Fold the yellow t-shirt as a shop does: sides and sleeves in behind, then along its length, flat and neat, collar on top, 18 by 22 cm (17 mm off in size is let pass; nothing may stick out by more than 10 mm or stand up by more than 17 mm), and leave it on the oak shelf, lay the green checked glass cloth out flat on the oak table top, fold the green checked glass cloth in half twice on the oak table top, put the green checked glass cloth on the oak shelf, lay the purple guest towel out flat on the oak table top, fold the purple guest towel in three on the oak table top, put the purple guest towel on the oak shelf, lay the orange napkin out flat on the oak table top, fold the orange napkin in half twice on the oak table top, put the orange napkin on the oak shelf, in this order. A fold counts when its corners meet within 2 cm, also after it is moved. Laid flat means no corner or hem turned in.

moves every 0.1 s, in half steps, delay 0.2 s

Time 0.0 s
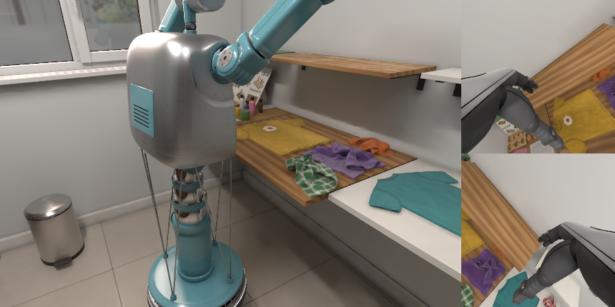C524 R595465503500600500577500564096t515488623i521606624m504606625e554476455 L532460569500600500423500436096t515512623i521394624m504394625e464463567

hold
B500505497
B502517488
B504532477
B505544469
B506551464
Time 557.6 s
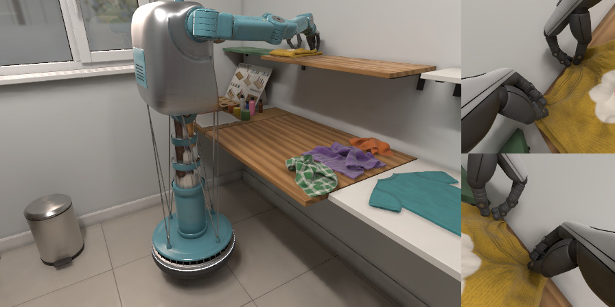C524 R607535661524592530557461573003t515538624i521556625m504556625e541507570 L588534685532595504406532487003t515462624i521444626m504444625e480511677

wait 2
L501500503
R502500501 L500500507
L500500507
R502500501 L500500507
R502500501 L500500507
R502500501 L500500507
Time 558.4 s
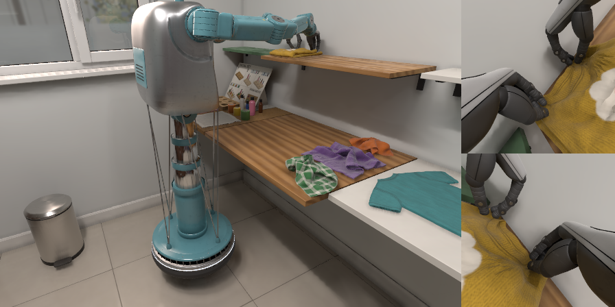C524 R608535661524592530557461573003t515538624i521556625m504556625e541507570 L588534687532595504406532487003t515463624i521444626m504444625e480510676

L500500507t500500501
R502500501 L499500506
hold
Lt500499500
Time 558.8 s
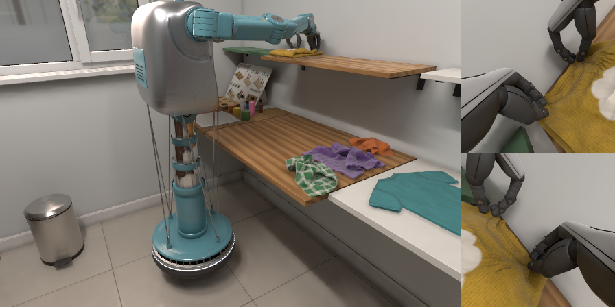C524 R608535661524592530557461573003t515538624i521556625m504556625e541507571 L588534688532595504406532487004t515463625i521444626m504444625e480510676

hold
L502500501
hold
hold
Lt500500499
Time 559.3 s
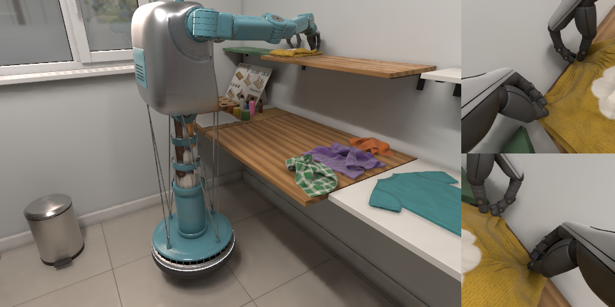C524 R608535661524592530557461573003t515538624i521556625m504556625e540506571 L588534688532595504406532487003t515462625i521444626m504444625e480510676

hold
Lt499500499
hold
hold
hold
hold
hold
hold
Lt500501501
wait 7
Lt500500499
hold
Rt500498500i500502500m500502500 Lt500501500i500499500m500499501
Rt500492500i500507500m500507500 Lt500508500i500493500m500493501
R500496500t500487500i500513500m500512500 L500496500t500515500i500488500m500488500
R500490500t500488500m500511500 L500490500t500517499i500488500m500489500
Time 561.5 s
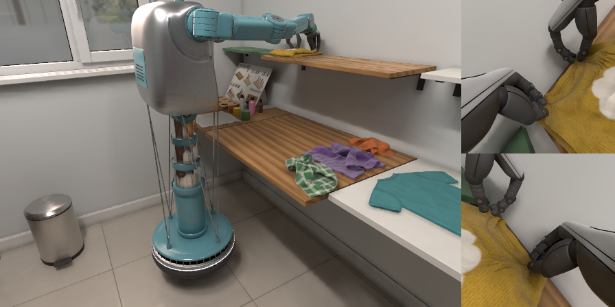C524 R608535661524592530557461573004t515537624i521557625m504557625e540506571 L588534688532595504406532487004t515463624i521444626m504443625e480510676

R500482500t500490500 L498484499t500514499
R498478499t499493500 L498480499t500507500
R498474499t500498500i500501500 L497476501t500499501
R498474496t500501500 L497474498t500495501
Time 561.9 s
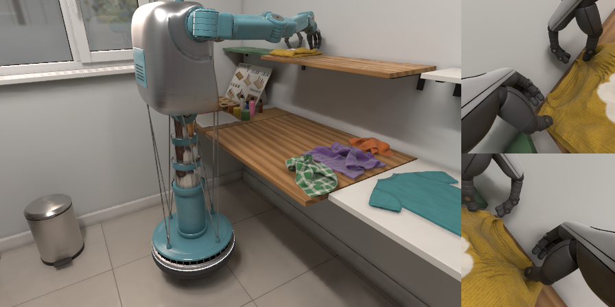C524 R608532661524592530557461573029t515524624i521569625m504569625e540505571 L588532688532595504406532487033t515480623i521431626m504431625e480509676

R495474493499500502500 L495474497
R489476487496502502500 L488478493501500503500
R480476482495502504500 L481478489499500506500
R474478476493500508500 L473478487498498508500
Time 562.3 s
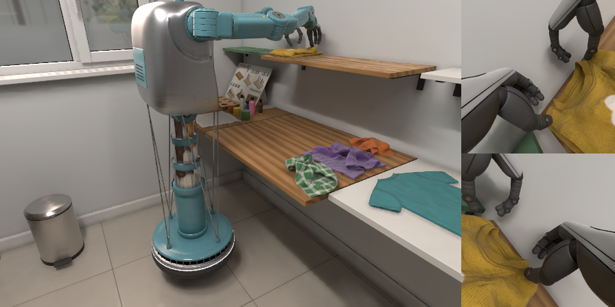C524 R607526660524592530557462573030t515524624i521569625m504569625e541503570 L587526688532595504406532487030t515477624i521430626m504431626e480507677

R470480471491500508500 L469480482498498508500
R468480470491502508500e515486465 L467482481500498509500
R468480470491502508500 L467480481500500509500e487490518
R468478470491502508500 L469478482498500508500e488488516
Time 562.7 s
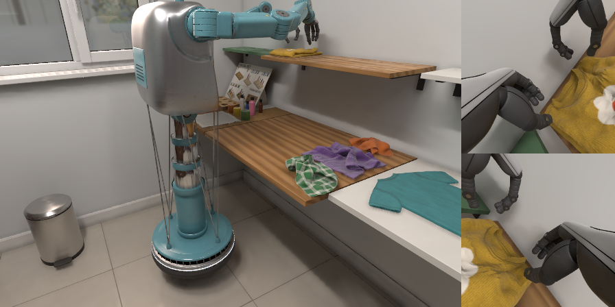C524 R601522654520595524559469574030t515524624i521569625m504569625e545502563 L581522685526596504405527485030t515476624i521430626m504431626e477506681

R468478470491500508500 L469480482498498508500e489488515
R468480470491500508500 L469480482499498511500e493490508
R468480470491502508500 L469480482499498511500e494490506
R472482472492502507500 L470480483498500508500e493492508
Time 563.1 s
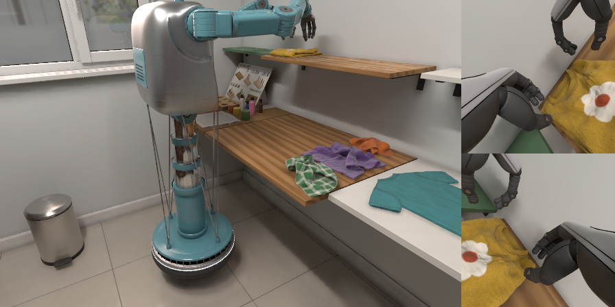C524 R594518648514597518562477575030t515524624i521569625m504569625e547499557 L574518681520598503403521484030t515476624i521430626m504431626e475504684

R474482476492500507500 L473484487499500506500e492490509
R482488483 L481490489499498506500
R489494491496500502500 L490494494
R496498495 L496496495
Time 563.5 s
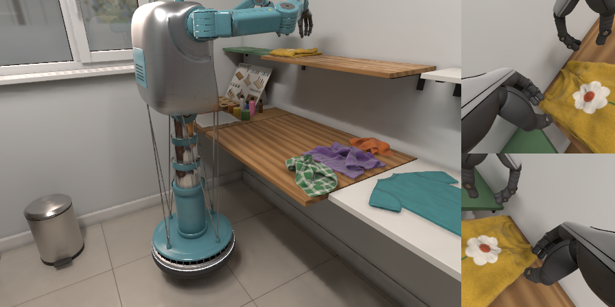C524 R588514642510599512563485576030t515524624i521569625m504569625e549496553 L568514677515599503403515483030t515476624i521430626m504431626e473503686

L498498499
R500500500
hold
Rt500501500i500499500m500498500 Lt500498500i500502500m500502500
R502502501t500504500i500495500m500495500 L503502502t500495500i500506500m500505500
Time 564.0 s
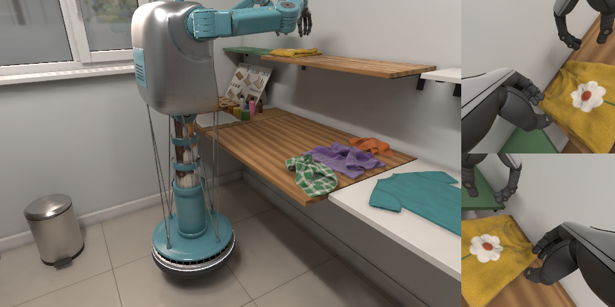C524 R587513641509599511564486576030t515524624i521569625m504569625e549496552 L567513677514599502402514483030t515476624i521430626m504431626e473502686

R504502505t500504500m500495500 L505504503m500505500
R511506509504500498500t500504500i500495500m500495500 L511508504501502498500t500495500i500506500m500506500
R517510514505500496500t500504500i500495500m500495500 L518512508500502496500t500496500i500506500m500506500
R522516517506498494500t500504500i500495500m500495500 L524516514501502494500t500496500i500506500m500506500
R528518520507498495500t500504500i500495500m500495500 L528518516502502492500t500496500i500506500m500506500
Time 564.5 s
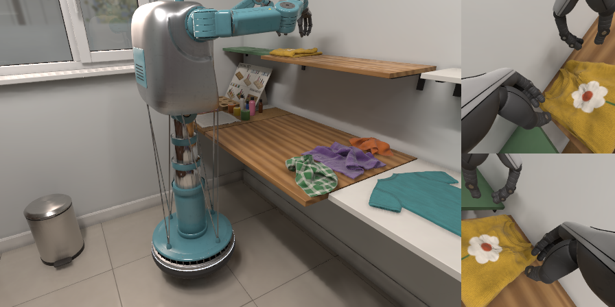C524 R589514642510599512564485576021t516528624i521564625m504564625e549496553 L568514677514599502402515483019t515471624i521436626m504436626e474502686

R529518521507498495500t499504500i500495500m500495500 L530520517500500491500t500496500
R528516520508498493500t499504500i500496500 L531518515500500491500t499495500
R528516520508498493500t500504500 L531518515502502492500t500499499i500502499m500501499
R529518521507500492500t500501500 L530520517502502492500t500494498i500504498m500502499
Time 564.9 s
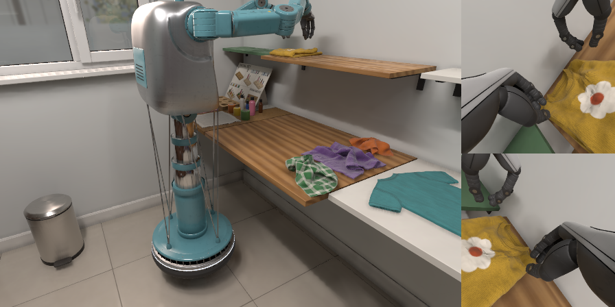C524 R594517646513598516562479576010t515533624i521558625m504558626e548499556 L574518680519598503403520484008t516466624i521443626m504444626e475504684

R528518523506500494500t501506498i500495498m500498499 L528520516501502494500t500498500i501500500m500499500
R527518522507498495500t500502500i500499500m500500499 L529520514501502494500i500498501
R522516517507498495500t500504499i500497499m500498499 L525518512502502492500i500498501m500499500
R519518511505500496500t501508498i499495499m500497499 L520518509501500494500
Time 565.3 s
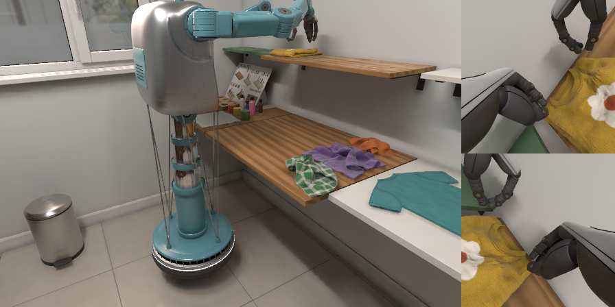C524 R600521651517596521560473575003t515537624i521555625m504556625e546501560 L580522684524597503404525486001t516461623i521446625m504445625e477505681

R513518510502500497500t500499501i500502501m500501501 L514518508500500496500
R508518507 L509518505
R504518505 L505518503
R503520502 L503518502
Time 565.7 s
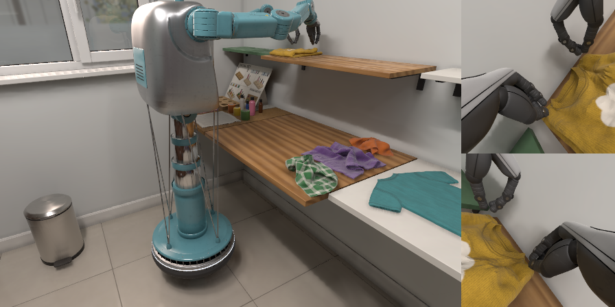C524 R605525654520595525559468574000t516541623i521553625m504553624e545502563 L585526686528596504405529487002t515462624i521444626m504444625e479506678

R502522501 L502518501
R502520501 L502518501
R503518502 L502518501
R503520502 L502518501
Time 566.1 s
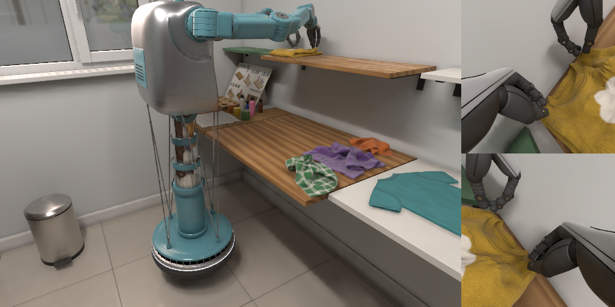C524 R605529655520595525559468574003t515538625i521556626m504556625e544504564 L586530686529596504405529487002t515462624i521444626m504444625e479508678

R502520501 L503516502
R503516499 L503514502
R503512499 L502510501
L500508500
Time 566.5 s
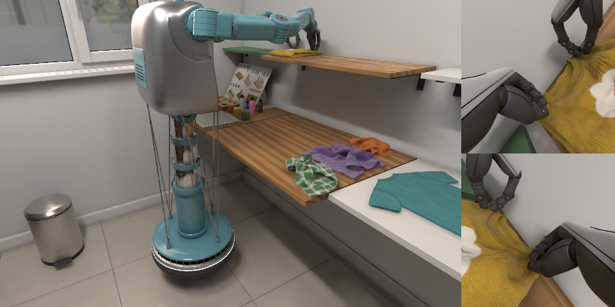C524 R606533655520595525559468574003t515538625i521556626m504556625e544506565 L586534687529596504405529487002t515462624i521444626m504444625e479510677

R500504500
hold
R502502501
Lt500501500
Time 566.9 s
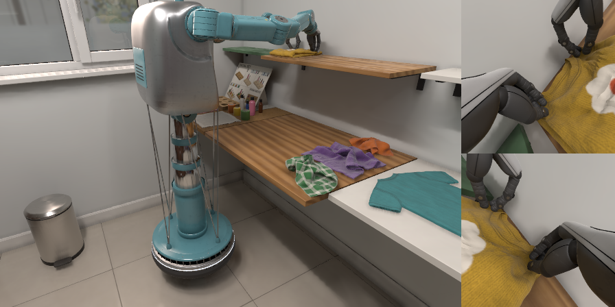C524 R606535655520595525559468574003t515538625i521556626m504556625e544507565 L586535687529596504405529487002t515462624i521444626m504444625e479510677

hold
hold
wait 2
L503500499
R499500502 L504500498
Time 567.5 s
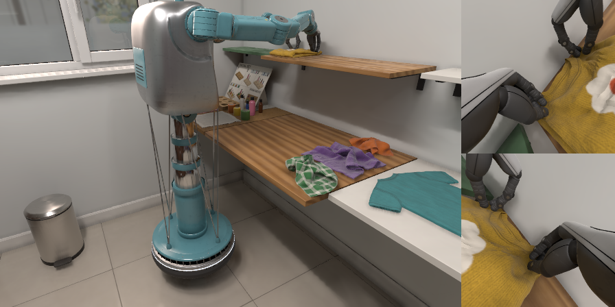C524 R606535655520595525559468574003t515538625i521556626m504556625e544507565 L586535687529596504405529487002t515462624i521444626m504444625e479510677

L506502494t500501501
R501502503 L504502493
R500502504 L504500493t500501501
L506502494
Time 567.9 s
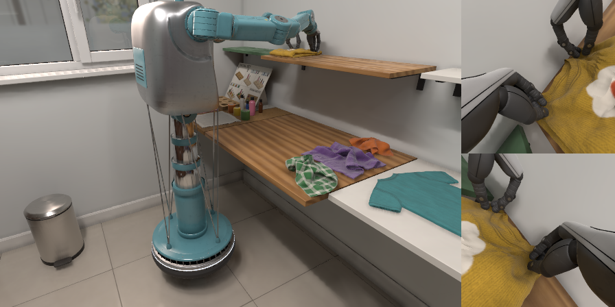C524 R606535655520595525559468574003t515538625i521556626m504556625e544507565 L587535686529596504405529487003t515462624i521444626m504444625e480510676

L506502494t500501500
R501500503t500500499 L504502493
hold
L503502499t501501500
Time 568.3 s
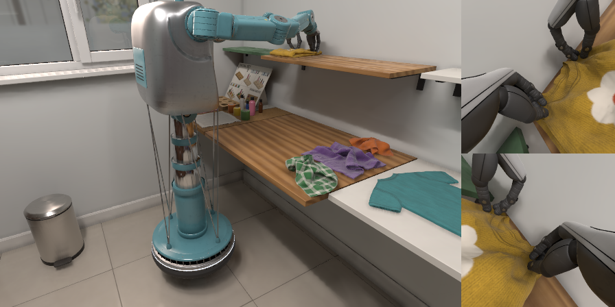C524 R606535656520595525559468574003t515538624i521556626m504556625e543507566 L588535685529596504405529487003t514462625i521444626m504444625e480510675

hold
hold
Rt499499501
Lt501500500
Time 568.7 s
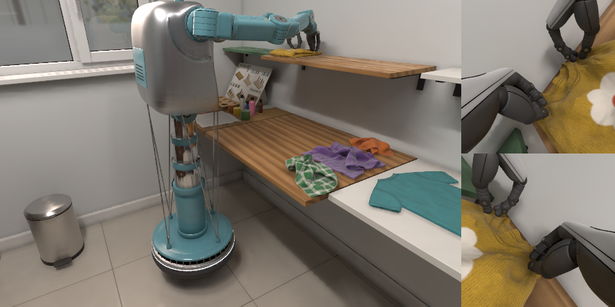C524 R606535656520595525559468574003t515538624i521556626m504556625e543507566 L588535684529596504405529487003t514463624i521444626m504444625e481509675

hold
Lt502500500
R500502500
Rt500498501i500502500m500501500 Lt502502500i500498500m500498500
R500500500t501492500i500507500m500507500 L500498500t501509500i500492500m500492500
R500496500t501485500i500512500m500512500 L500496500t501516500i500487500m500487500
R500490500t501482499i500512500m500512500 L500490500t500518500
R500484500t500484499 L500484500t500515499
R500480500t500489499 L498478499t500510499
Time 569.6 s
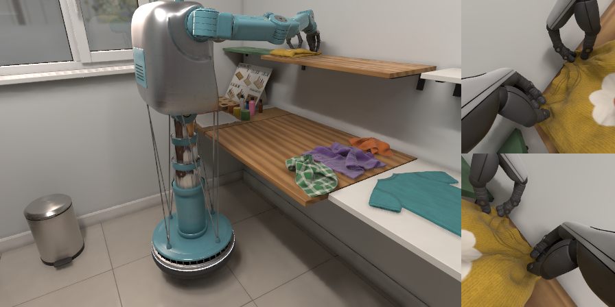C524 R606534656520595525559468574014t515532624i521562626m504562625e543507566 L588535684529596504405529487016t516469624i521438625m504437625e481509675

R498476499t500498500 L498474499t500503500i500499500
R498474499t500505501 L498472499t499496501
R498472496t500507501 L497472498t499493501
R491474492499500502500 L490474494499500502500
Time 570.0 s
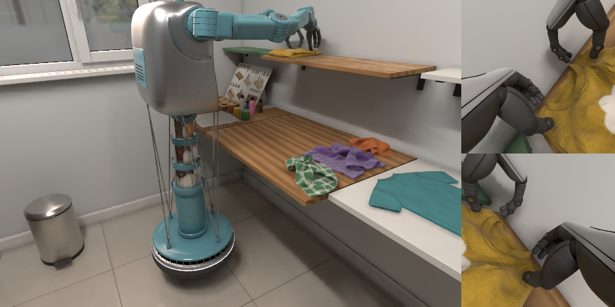C524 R606530656520595525559468574037t515517623i521570626m504569625e543505566 L588530684529596504405529487037t516483623i521431625m504431625e481507675

R483474486498500503500e513488477 L482474492500498504500
R474476481495502504500e515486469 L472474489499498506500
R470476476493502505500 L467476486499498506500
R468476475493502505500 L465476485498498508500
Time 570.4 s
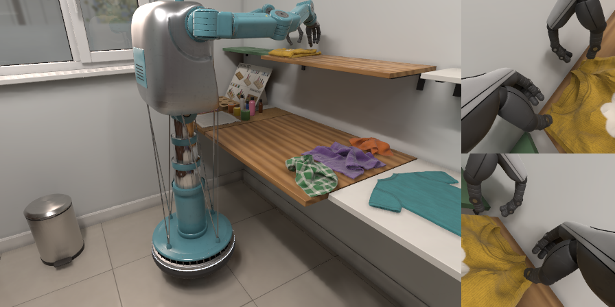C524 R604525654519595524559469575031t515524624i521570626m504570625e545502564 L586525683527596504405528486030t515476624i521431625m504431625e480505677

R468474475493500508500 L463476484500500509500e485488522
R468474475493500508500 L463474484500500509500
R467474474493502505500 L463476484498498508500
R467476474493502505500 L463474484498498508500
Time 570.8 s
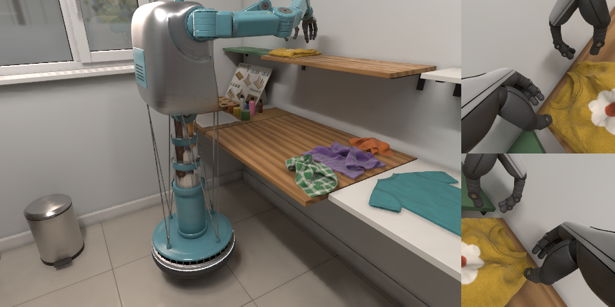C524 R597520649516597519561475575030t515524624i521570626m504570625e547500557 L578519680522597503404523485030t515476624i521431625m504431625e477504681

R468476475492502507500 L464476486499498506500
R472478477493502508500 L467478486499498506500
R474480481494500506500 L471482486499500506500
R481486485495500504500 L480486491499500506500
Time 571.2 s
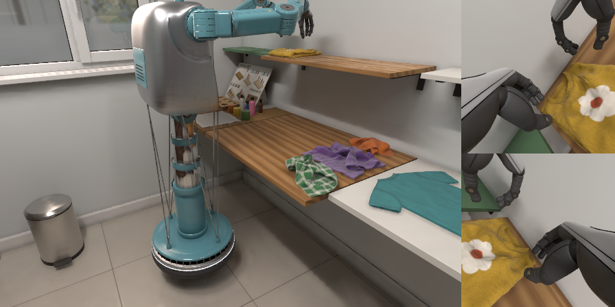C524 R590514643512598514563482575030t515524624i521570626m504570625e549497553 L570514677517598503403518484030t515476624i521431626m504431625e474503685

R489492491 L489492496
R495496497 L495496497
hold
R500500500
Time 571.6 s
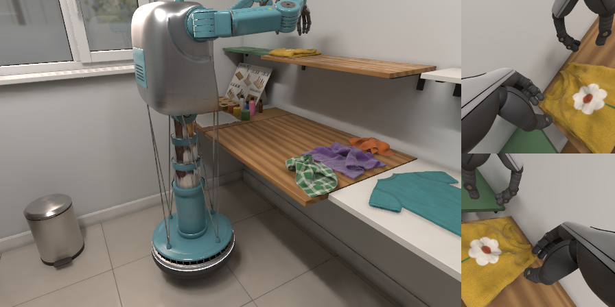C524 R585511640509599511564486576030t515524624i521570626m504570625e549495551 L565511674514599502402514483030t515476624i521431625m504431625e473501686

hold
Rt500501500i500497500m500498500 Lt500499500i500502500m500501500
R504502500500502500500t500505500i500494500m500495500 L502502504t500496500i500505500m500504500
R510504503501502498500i500494500m500495500 L507504508499498497500i500505500
R519510506504504498500t500505500i500495500m500495500 L514510515497494494500t500495500i500505500m500504500
R529516505506508497500t500501500m500499500 L521516524496492491500t500496500m500504500
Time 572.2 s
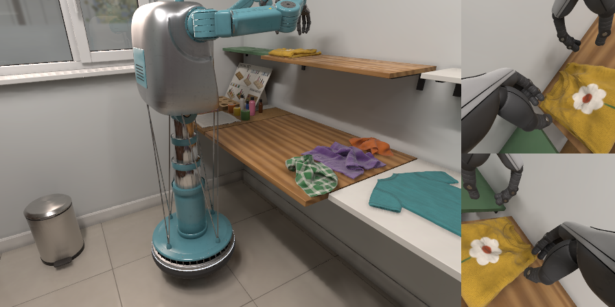C524 R585511640509599511564486575027t515525624i521567626m504568625e549495551 L565511675514599502402514483027t515475624i521433626m504432625e473501686

R535520506507510495500t500508498i500493498m500497499 L524520527494492490500t500495499i500504499m500501500
R539520508507512495500t500502500i500500499m500499500 L524520530494492490500t499500500i500501500
R538520510507512495500t500505499i500497499m500497499 L526520531493492489500t500497499i500503499m500501500
R536520509508510493500t500498501i500503501m500500501 L526520531494490487500t501490497i500507498m500504499
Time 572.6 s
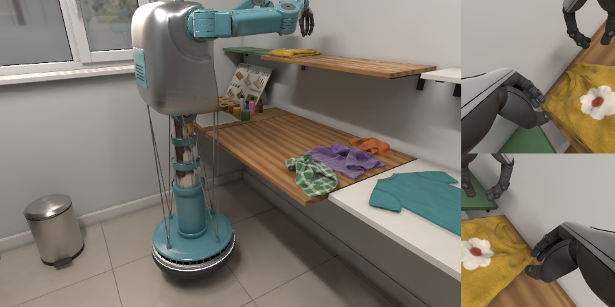C524 R591514641512598514568482571017t515530624i521561625m504563625e549497552 L569514679519598500404519478017t515470624i521438625m504437625e473504686

R537520507508510493500 L527520529495490488500t500501500i500499500m500499500
R539520508507512495500 L527520529495490488500t500496499i500502499m500501499
R539520508507512495500 L527520529495492488500t499505502i500495501m500499501
R539520508507510495500m500500499 L526520531494492487500i500497501
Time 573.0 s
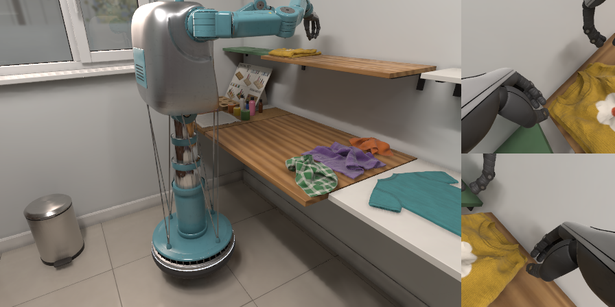C524 R600518643517597518572475564014t515532624i521561625m504562626e549500554 L575518685527596497408525470008t516464622i521443624m504438624e473507686

R536520509508510493500 L526520531494490487500
R536520509508510493500 L524520530494490490500
R533520507507510495500 L523520525496492491500
R527520506506508497500 L520520521496494491500
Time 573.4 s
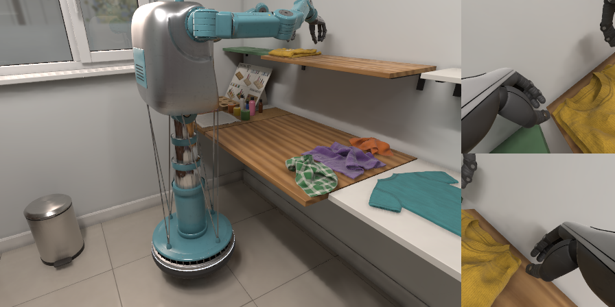C524 R608522645522595522576469557016t515531624i521562625m504562625e547503557 L581522692536593495413532463015t515468624i521438625m504437625e474510684

R517520503 L513522514
R507520504501502498500 L504522505499498497500
R503520502e499502497 L500522500
R500522500e501504494 L500522500
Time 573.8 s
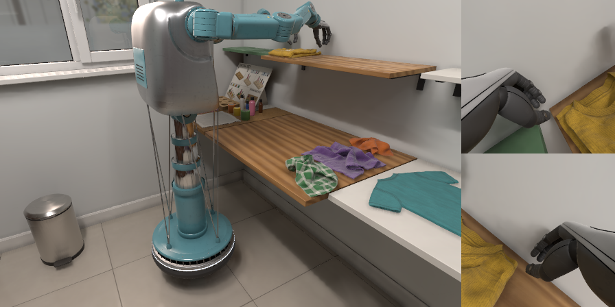C524 R614527646526593525578465551016t515531625i521562625m504562625e546505560 L586527696541591494416535458015t515468624i521438625m504437625e476511682

R500520500 L502522501
R499522502 L500524500
R500522500 L500522500
R500522500 L500522500
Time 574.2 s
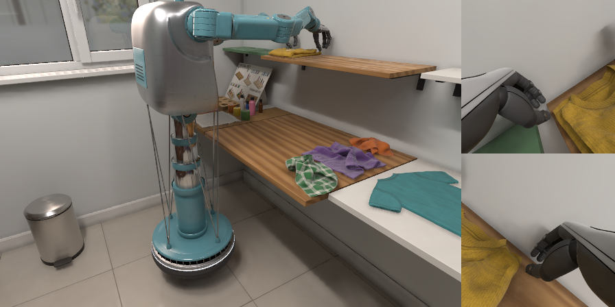C524 R614531647526593525578464551016t515531625i521562625m504562625e546506560 L586531696542591494417536458015t515468624i521438625m504437625e475514682

R499516502 L501518498
R497512505 L502514497
R496506507 L503508495
R496502507 L505502491
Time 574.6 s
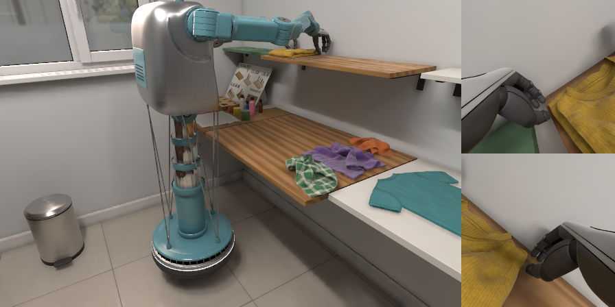C524 R614535647526593525578464551016t515531625i521562625m504562625e546508560 L586536696542591494417536458015t515468624i521438625m504437625e475517682

R498500508 L508502491t501501500
R498502508 L508502491
R496500507 L505502491
R495500509 L505502491t501502501
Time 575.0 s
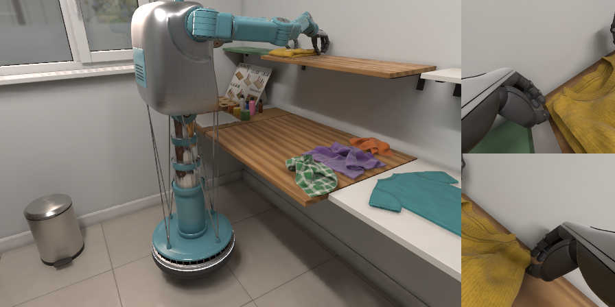C524 R613536649526593525578464551016t515531625i521562625m504562625e545508561 L587537695542591494417536458014t514467624i521438625m504437625e475517681

R495500509 L506502490t501503501
R495500509 L506502490
R497500505
R498500503 L504502498t501504501
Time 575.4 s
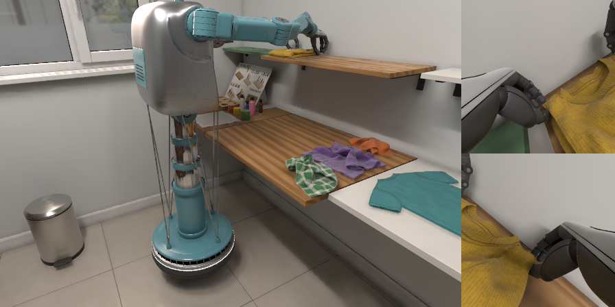C524 R612536650526593525578464551016t515531624i521562625m504562625e545508563 L588536693542591494417536458014t515467624i521438625m504437625e476516680

hold
hold
R502500501
L500504500
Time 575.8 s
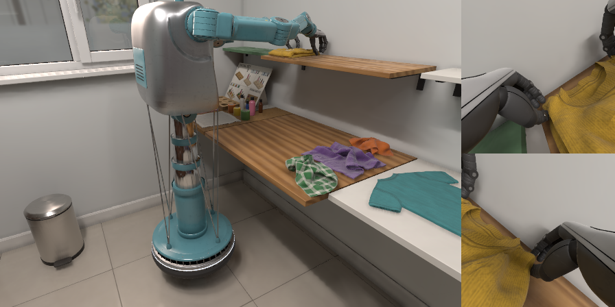C524 R612536651526593525578464551016t515531624i521562625m504562625e544508563 L588536692542591494417536458015t515468624i521438625m504437625e477516679

Lt501504501
hold
R501500498
R502500497 L498504503
R504502493 L496504507
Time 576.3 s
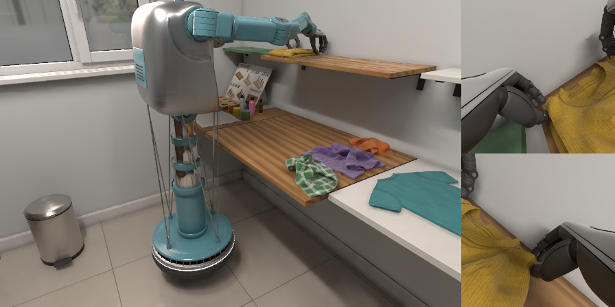C524 R612536651526593525578464551016t515531624i521562625m504562625e544508564 L588536692542591494417536458015t515468624i521438625m504437625e477516679

R506500490 L493502512t501504500
R507500488 L491502516e490496513
R507498488 L491502516t499504500
R506494490 L493496512
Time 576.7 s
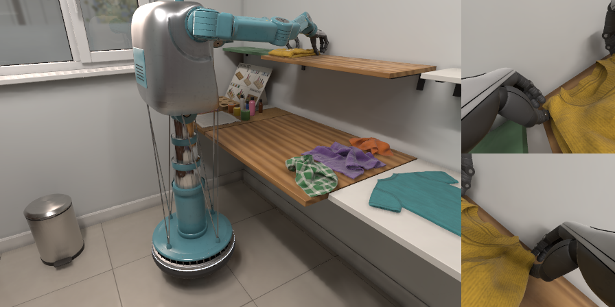C524 R613536650527593525578464551016t515531624i521562625m504562625e545508562 L588536693542591494417536458016t517469625i521438625m504437625e476516680

R505490491 L495490509t498502501
R504482493 L497480505
R500474496 L496472502t499497500
R499470497 L497468501
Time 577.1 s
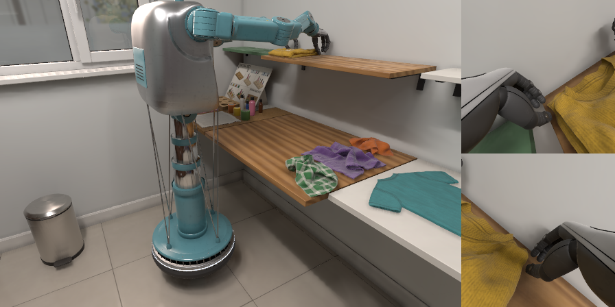C524 R614535648526593525578464551016t515531624i521562625m504562625e546508560 L586536696542591494417536458019t516472625i521438625m504437625e475516682

R498470499 L497466501
R497472498 L497468498
R490472497499498502500 L494472494501502503500
R481474494496494502500 L486472485503504506500
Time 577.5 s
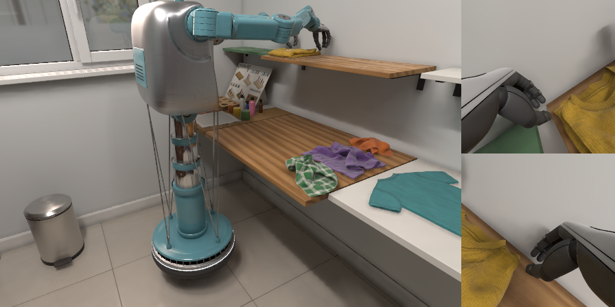C524 R614529647527593525578464551016t515531624i521562625m504562625e546505560 L586529696542591494417536458017t515470625i521438625m504437625e475513682

R472476493495492504500 L478474478506506510500
R464478491493490505500 L474478473506508510500
R461478492492488507500 L472478468505510512500
R459478491490488506500 L472478468506512513500
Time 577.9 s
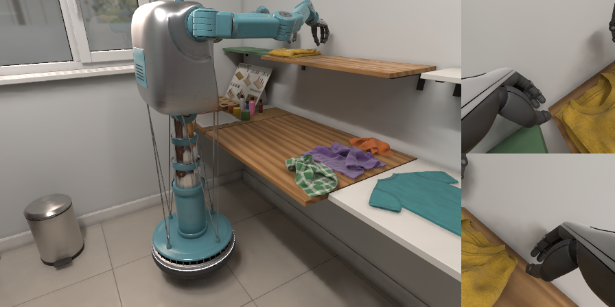C524 R610523646524594524577467554016t515531624i521562625m504562625e547503558 L583523693538592495414533461017t515470625i521438625m504437625e474510684

R459478491492488507500 L472478468506510513500
R459478491492488507500e504482484 L472480468506510513500
R459478491493488505500 L472478468506510513500
R459478491491488504500 L472478468506510513500
